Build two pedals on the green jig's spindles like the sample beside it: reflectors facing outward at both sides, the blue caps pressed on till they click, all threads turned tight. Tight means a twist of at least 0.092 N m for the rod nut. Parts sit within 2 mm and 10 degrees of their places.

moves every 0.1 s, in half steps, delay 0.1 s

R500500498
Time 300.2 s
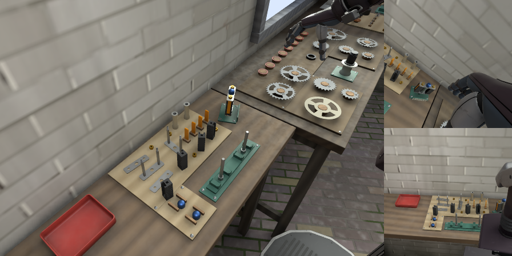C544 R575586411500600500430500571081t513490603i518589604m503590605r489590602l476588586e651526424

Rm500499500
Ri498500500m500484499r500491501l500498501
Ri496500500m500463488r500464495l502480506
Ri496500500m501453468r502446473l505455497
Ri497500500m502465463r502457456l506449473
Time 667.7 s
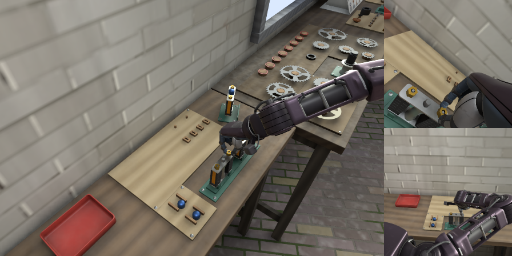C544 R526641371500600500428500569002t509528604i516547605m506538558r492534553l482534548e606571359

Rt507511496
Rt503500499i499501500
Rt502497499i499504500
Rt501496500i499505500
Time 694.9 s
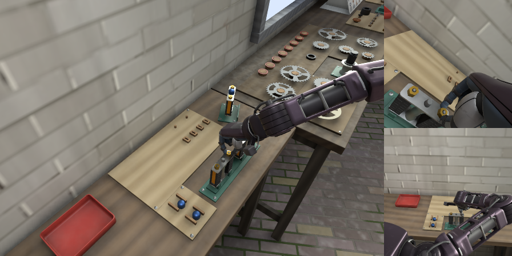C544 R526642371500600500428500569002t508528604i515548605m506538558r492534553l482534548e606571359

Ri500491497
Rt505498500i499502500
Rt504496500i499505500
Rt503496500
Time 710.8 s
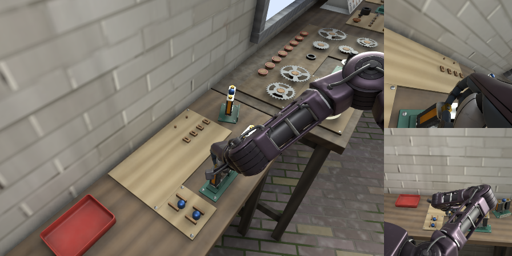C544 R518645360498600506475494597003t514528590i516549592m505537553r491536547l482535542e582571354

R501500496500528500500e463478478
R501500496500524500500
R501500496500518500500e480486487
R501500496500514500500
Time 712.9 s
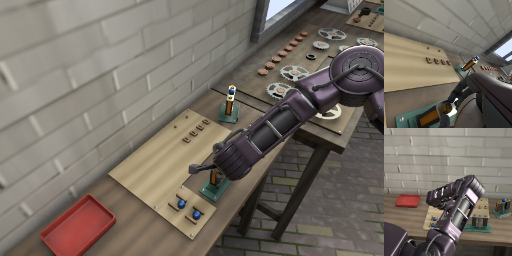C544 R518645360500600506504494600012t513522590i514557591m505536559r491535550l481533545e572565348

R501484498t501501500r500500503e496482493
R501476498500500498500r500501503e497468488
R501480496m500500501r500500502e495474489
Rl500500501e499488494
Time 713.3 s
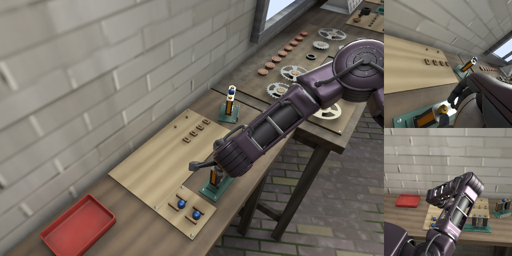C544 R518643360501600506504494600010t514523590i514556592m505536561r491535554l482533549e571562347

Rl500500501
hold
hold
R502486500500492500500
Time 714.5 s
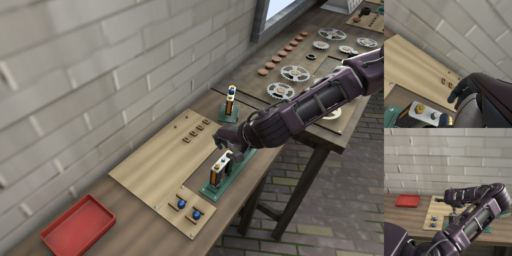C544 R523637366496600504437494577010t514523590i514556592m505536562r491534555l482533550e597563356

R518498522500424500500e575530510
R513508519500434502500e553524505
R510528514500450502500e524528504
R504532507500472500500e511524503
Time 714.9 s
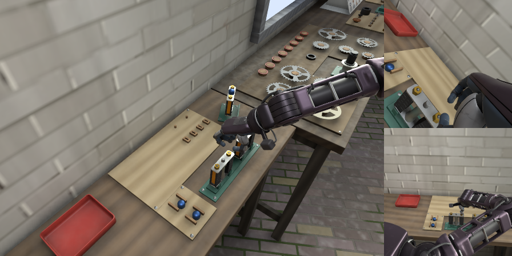C544 R526638371494600502408494540010t514523590i514556592m505536562r491534555l482533550e612570359

R500518502500488500500
hold
hold
hold
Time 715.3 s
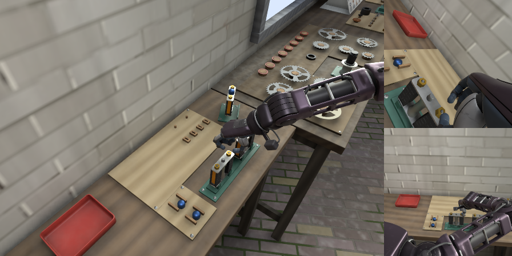C544 R526641372494600501405494532010t514523590i514556592m505536562r491534555l482533550e613573359

R501502498
R501512498502498500500
R501520496502496500500
R499518496t500504499i501495498r500500499
Rt500501500i500499499r500499500
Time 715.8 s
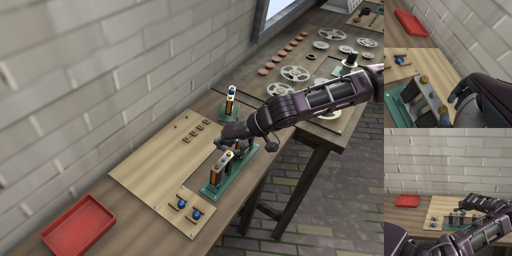C544 R527644371494600502405494530010t514523590i514556592m505536562r491534555l482533550e613574359

R499504496t501506498i501494497m500500499r500500499l500500499
R499502496t500499501i500501501m500500501r500500501l500500501
R500502498t501503499i501496499m500500499r500500499l500500499
R500500498t500498501i500502501m500501501r500500501l500500501
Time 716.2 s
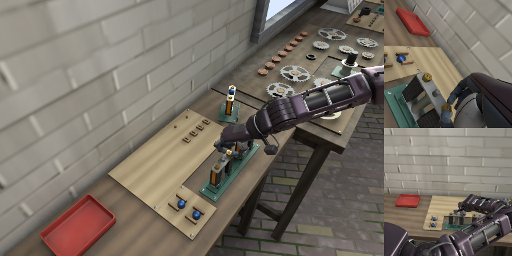C544 R527645371494600502405494530004t515527589i515552590m505536561r492534555l482533549e612575359

hold
Ri499502501
hold
Rt500504501i500496501
hold
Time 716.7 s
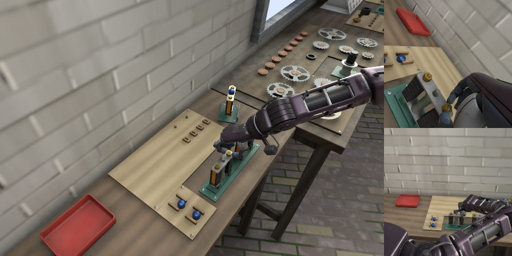C544 R527645371494600502405494530007t515525590i515554591m505537562r492534556l482533550e612575359

Rt500504500i501495500
Rt500499500i500498500
Rt500505496i501493496m500500499r500500499l501500499
Rt501512493i502487492m500500497r500500497l501500498
Rt502517490i504484489
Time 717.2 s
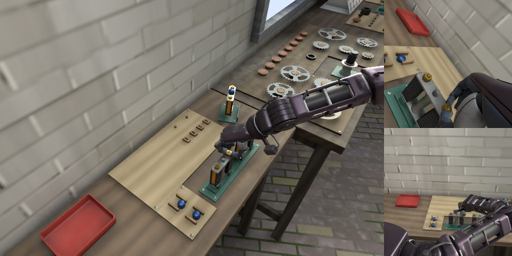C544 R527645371494600502405494530003t515528590i515550592m505537562r492534555l482533550e612575359

Rm500500497l501500498
Rt503518490i498484489m500500497r500500498l501500498
Ri502483489r500500498
R500498498500508500500t505518490m500500497r500500498l500500498
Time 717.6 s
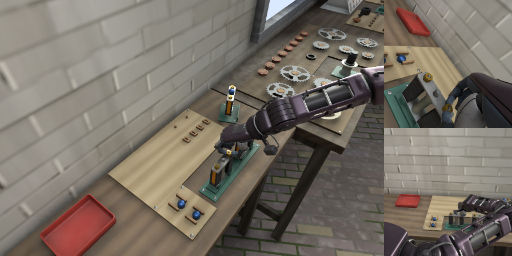C544 R527645371494600502405494530002t513528590i516549592m505537558r492534552l483533547e612575359

R501500498500524500500r500500498l500500498
R501498498500536500500
R500498498500540500500t505518489i503483488m500500498r500500498l500501498
R500498498500542500500
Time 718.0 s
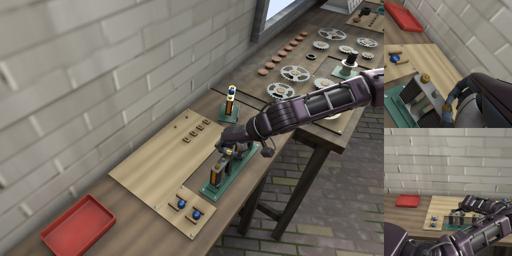C544 R527645371494600503410494542002t513529590i516549592m505537555r492534550l482533545e613577359

R501500498500542500500
R501500498500542500500m500501498r500501499l500501499e482504501
R501498498500540500500
R501498498500540500500
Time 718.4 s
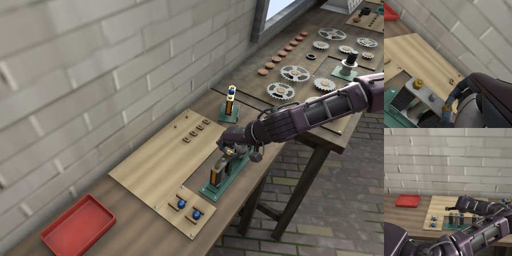C544 R527645371495600504425494566002t513528590i515549592m505537553r492534549l482534544e610579360

R501498498500542500500
R501498498500542500500t506518489r500501499l500501499
R501500496500542500500
R501500496500534500500e466496496
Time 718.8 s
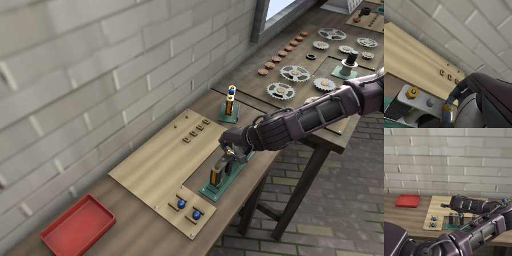C544 R527645371497600505450494586003t513528591i515549592m505538552r492535548l482535543e603581360

R501498496500524500500
R500498498500488500500e511506501
hold
hold
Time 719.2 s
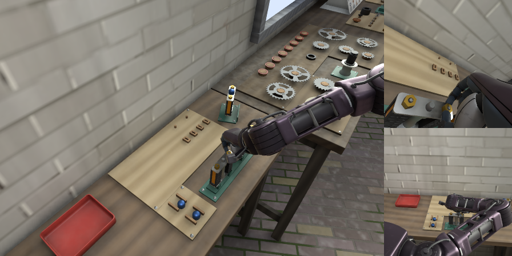C544 R527645371497600505458494591003t514528591i515549592m505538552r492535547l482535542e602581359

hold
hold
R499498496500508500500
R499498494502520500500e479494497
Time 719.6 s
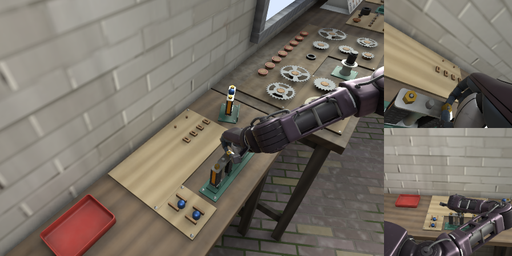C544 R527645371497600505453494588003t515528591i515549592m505538552r492535547l482535542e603581360

R499500494502530500500e468484496
R500500494502532500500e466478494
R501498496500532500500e463478493
R501498496500534500500e463474491
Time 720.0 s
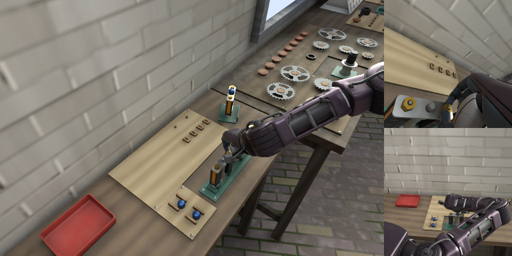C544 R527645371498600506469493595003t514528590i515550592m505538552r492535547l482535542e598579359

R501500496500530500500
R501498496500522498500e473488492
R501498496500514498500
R501498496500512500500e486488495
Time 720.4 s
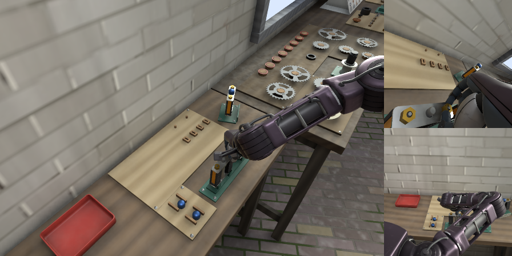C544 R527645371499600506488494599003t514528591i515550592m505538552r492535547l482535542e592575358

R501500496500512500500
R501498496500512500500e484488494
hold
R501498496500504500500
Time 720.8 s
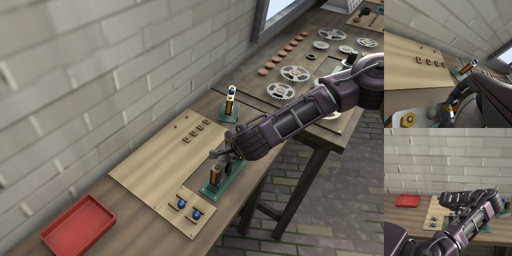C544 R527645371500600506495494600003t514528591i515550592m505538552r492535547l482535542e589573357

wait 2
Rt504510495i502491495
Rt501500500i500499500
Rt500498500i500502500
Rt499495500i499504500
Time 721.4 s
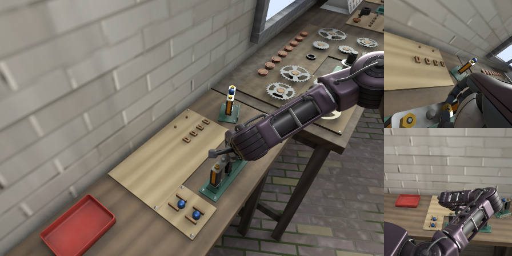C544 R527645371500600506497494600004t514528591i516550593m505538552r492535547l482535542e588573356

Rt500494501i499506499m500499502r500500501l500500501
Rt500496500i498505499m500499506l501497503
Rt501499500i499502500m500499507r500499505l500499504
Rm500499506r500499504l500499505
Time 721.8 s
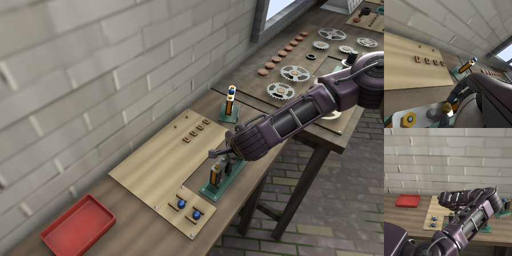C544 R527645371500600506497494600011t514523591i515556592m505537555r492535548l482535544e588573356

R500492498i500499500m500500504l500500504e495490497
R500480498m500500503r500500502l501499503e497472495
R501476498e499468494
R501484496r500500502
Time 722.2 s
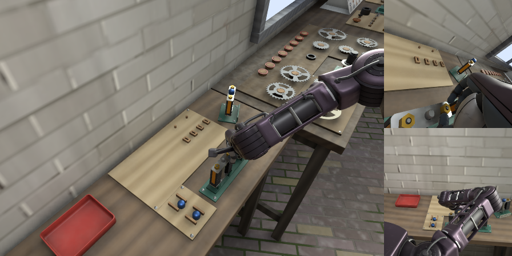C544 R527644371500600506497494600010t514523591i514556592m505536561r492534552l482533549e588570356

Rl500500501
Rr500500502
hold
R500496498
R502480501502490500500e512478499
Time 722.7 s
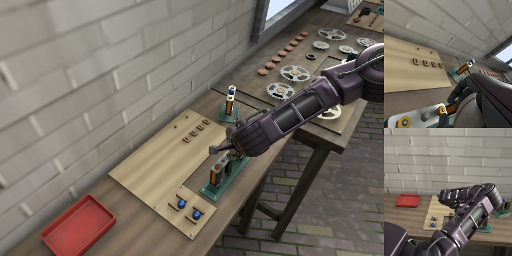C544 R527642371500600506497494600010t514523591i514556592m505536562r492534555l482533550e588568355

R508464506502476500500e531466500
R514468513500454500500e560472507
R518486520500440500500e583502516
R519496524500432500500e598528520
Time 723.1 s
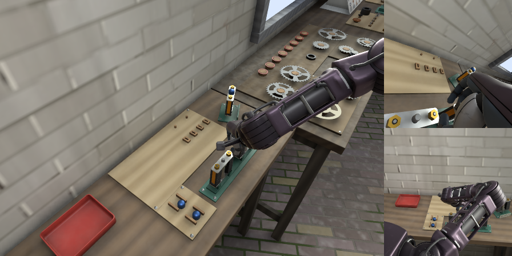C544 R528637372499600506481493598010t514523591i514556592m505536562r492534555l482533550e594563356

R519498524500430500500e597540516
R519498524500428500500e593536509
R519498524500428500500
R519498524500428500500e562520499
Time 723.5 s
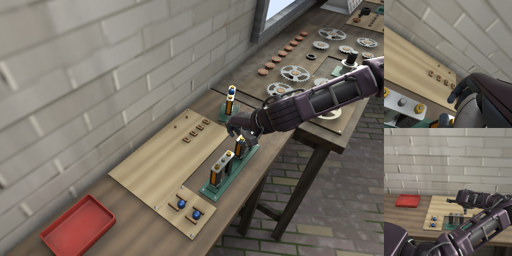C544 R532637378497600505438494578010t514523591i514556592m505536562r492534555l482533550e612569359

R517498525500428500500
R517498525500434502500
R514498523502438501500e521526501
R511510518502450501500
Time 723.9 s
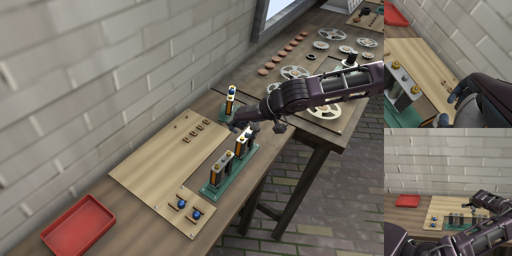C544 R536637383495600502409494541010t515523591i514556592m505536562r492534555l482533550e621572358

R509532510500462500500
R505532505500478500500
hold
hold
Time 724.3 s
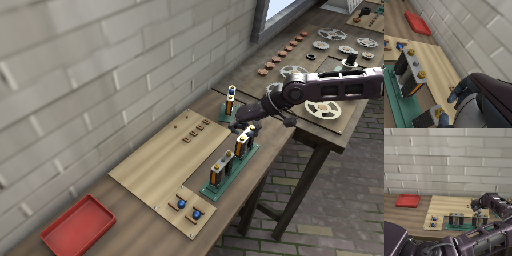C544 R538641386494600501401494515010t515523591i514556592m505536562r492534555l482533550e622579359

hold
hold
R499510496500498500500
R499520496i500499500
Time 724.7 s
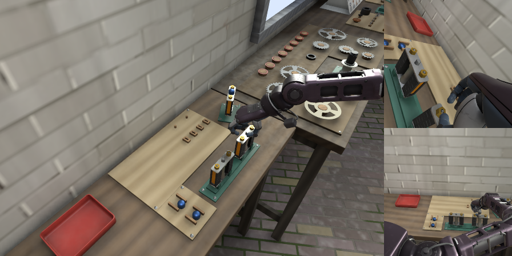C544 R538641386494600501401493514010t515523591i514556592m505536562r492534555l482533550e622580359

R499520496t500504498i501496498r500500499l500500499
R500510498t500501500i500499500r499500500l500500499
R500504498t500505498i501495498m500500499r500500499
Rt500499501i500500501m500500501r500500501l500500501
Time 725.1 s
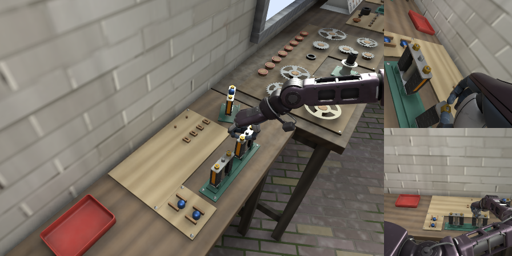C544 R538645386493600501401493513007t515525590i515554591m505536562r492534555l482533549e621582359

R501502496t500499501m500500501l500500501
Rm500500501
hold
Ri500501500
hold
Rt500505500i500495500
hold
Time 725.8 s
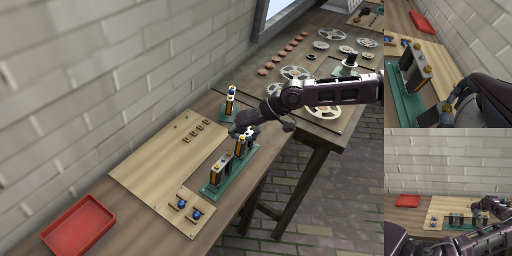C544 R538645386494600501401493513008t514525591i515554592m505536563r492534556l482533550e621582359

Ri500495500
Rt500501498i500497498
Rt501508495i502491494m500500498r500500498l500500498
Rt502515491i503485490m500500497l501500498
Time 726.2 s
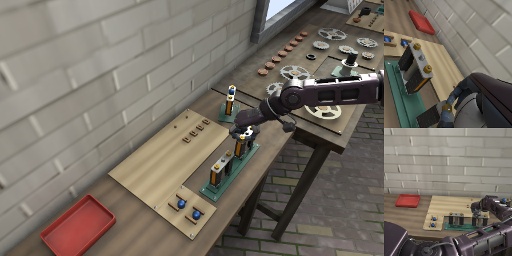C544 R538645386493600501401493513003t514528591i515550592m505536563r492534556l482533550e621582359

Rt502517490i503484489r500500497
Rt502518490i503483489m500500497l501501498
R500498498502508500500m500500497r500500498l501500498
R500498498502524500500r500500498l500500498
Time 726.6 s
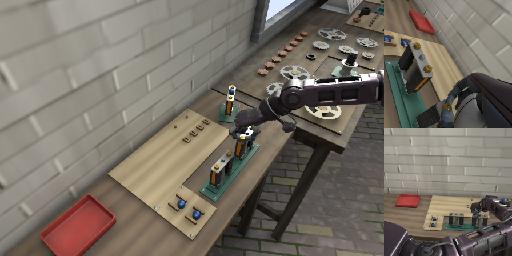C544 R538645386494600501401494513002t515528590i516549591m505536559r492534553l483533548e621582359

R500498498500536500500m500500497r500500498l500500498
R501498496500540500500
R501498496500540500500t504518489m500500497r500500498l500500498
R501500498500540500500
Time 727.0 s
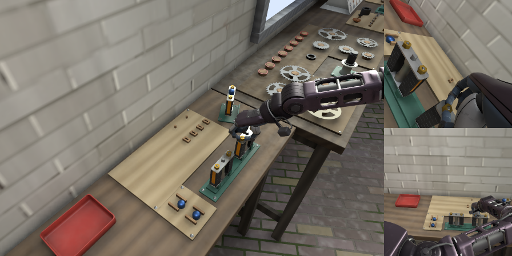C544 R538645386494600503406494533002t513528590i516549592m505537556r492534551l482533546e621577359

R501498498500540500500
R501498498500540500500m500501499r500501498l500501499
R501498498500542502500
R501498498500542502500
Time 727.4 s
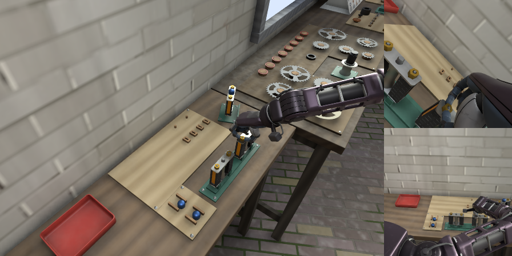C544 R538645386496600504418494557002t513528590i516549592m505537554r492534549l482533544e621578359

R501498498500536500500
R500498498500526500500r499501499l500501499
R500498498500518500500
R501498498500514500500
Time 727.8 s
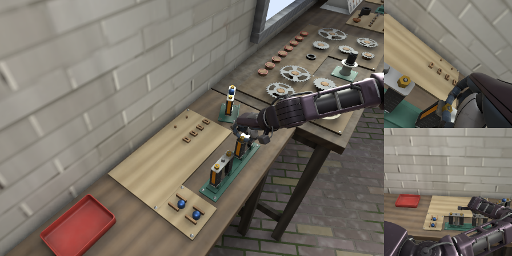C544 R538645386496600505435493576002t513528590i516549592m505537553r492535547l482535543e619580359

R501498498500512500500
R501498498500514500500
R501498498500520500500
R501498498500530500500
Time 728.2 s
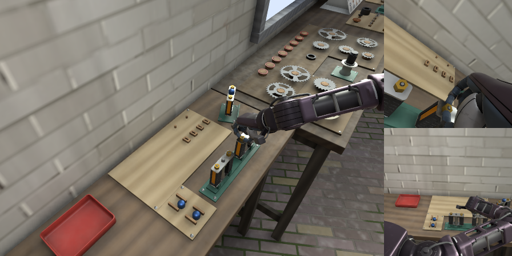C544 R538645386496600505441493581002t513528590i516549592m505537553r491536547l482535543e618580359

R501498496500530500500
R501498498500524500500
R501498498500518500500t506518489
R501498498500514500500
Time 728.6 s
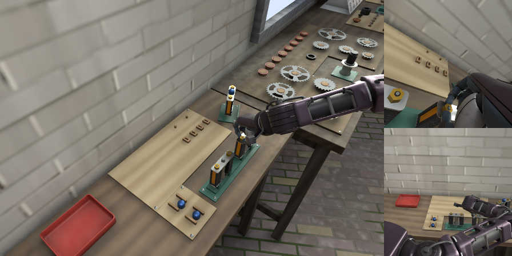C544 R538645386497600506458494591002t513528591i516549592m505537553r491536547l482535543e614581360

R501498496500514500500e485488500
R501498496500514500500
R500498498500496500500e506508500
R500498498e515514500
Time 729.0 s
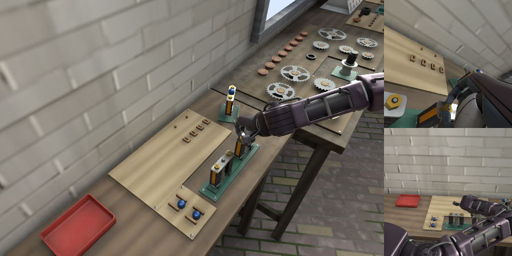C544 R539645386498600506466494594002t514529591i516549592m505537553r491536547l482535543e612580360

Re508506500
hold
hold
R500498498500504500500
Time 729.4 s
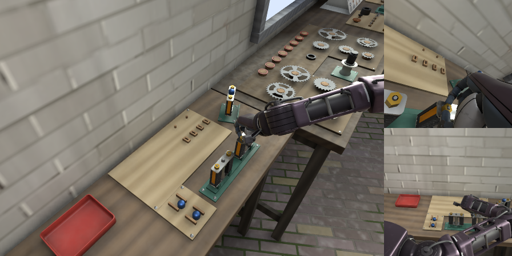C544 R539645386498600506462494592002t514528591i516549592m505537553r491536547l482535543e614581360

R501498496500514500500
R501498496500524500500
R501498496500530500500
R501498496500532500500
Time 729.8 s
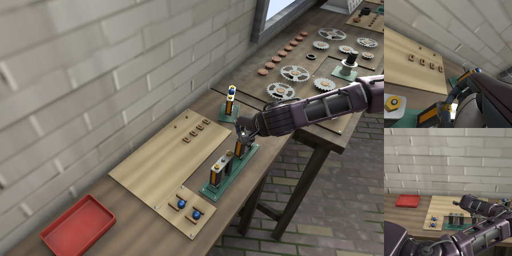C544 R539645386498600506469494595002t514528591i516549592m505537553r491536547l482535543e612582360

R501498496500530500500
R501498496500528500500
R501498496500522500500
R501498498500516500500t507518488
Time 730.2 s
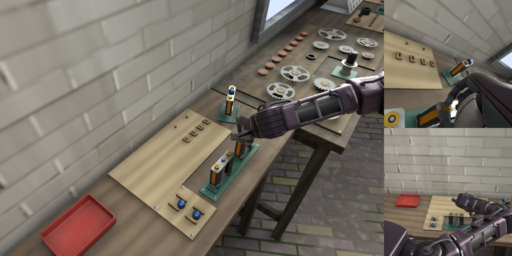C544 R538645386499600506491494599003t513528591i516550592m505537553r491536547l482535543e606583360

R501498498500512500500
R501498496500510500500
R501498496500510500500
R501498498500510500500
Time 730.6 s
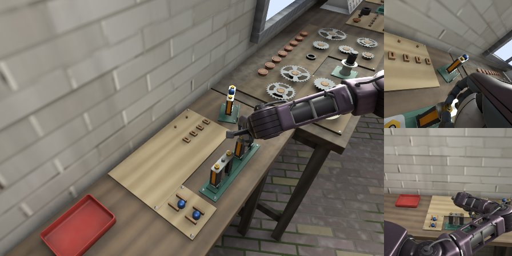C544 R539645386500600506498494600003t513528591i516550592m505537553r491536547l482535543e605583360

hold
hold
Rt507517489i502484489
Rt504508496i501492496
Rt500499500i500501500
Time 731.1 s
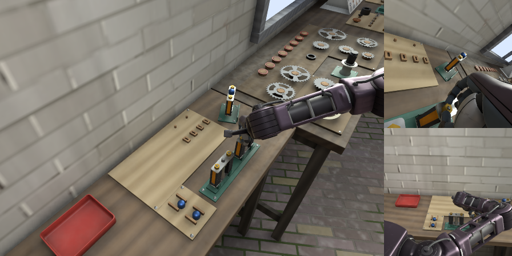C544 R539645386500600506502494600003t513528591i516550592m505537553r491536547l482535543e604582360

Rt500497500i500503500
Rt499495500i499505500e491486498
Rt500495500i499506500m500499503r500499502l500500501
R499498496t501497500i499504500m500499506r500498505l500498504
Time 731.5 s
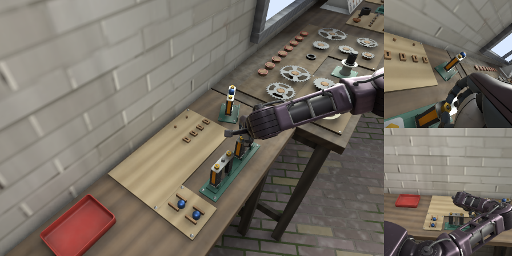C544 R539645386500600506502494600007t513526591i517552592m505537553r491536547l482535543e603582360

Rt501499500i498502500m500499506r500500504l500499503
Rm500500505r500500502l501498503
R500490498m500500504r500500502l501498503e496484499
R501476498502500500500i500499500l501499503e498470499
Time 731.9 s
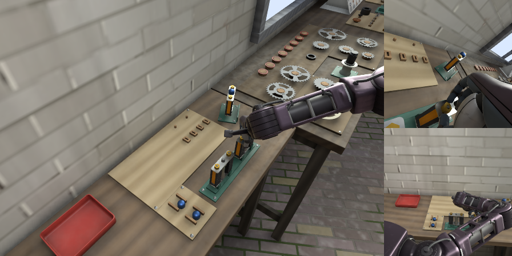C544 R539645386500600506503494600011t514523591i515556592m505536560r491535551l482534546e603581360

R501476496
Rr500500502
Rl500500501
Rr500500502
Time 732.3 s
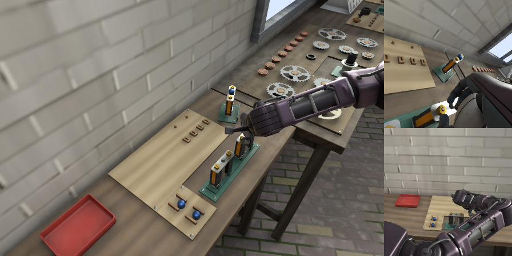C544 R539642385500600507502493600010t514523591i515555592m505536562r491534553l482532549e603577359

hold
R500492500500496500500
R503474503500484500500e518474499
R508462508500468500500e539462498
R514472513500446500500
